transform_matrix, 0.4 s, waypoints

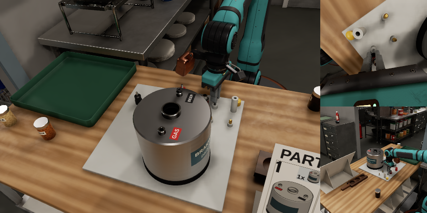R 525 41 63, 0 0 -100, 100 -4 0, 12. Base. Camera 1112 295 652, -54 -47 -70, -57 82 -11
matrix: 0.041 0.999 0.003 0.525 0.999 -0.041 0.002 0.041 0.002 0.003 -1.000 0.063; gripper: 0.012
base: 0.000 0.000 0.000

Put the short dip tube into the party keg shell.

matrix: 0.134 0.991 0.005 0.571 0.991 -0.134 0.000 0.041 0.001 0.005 -1.000 0.214; gripper: 0.000
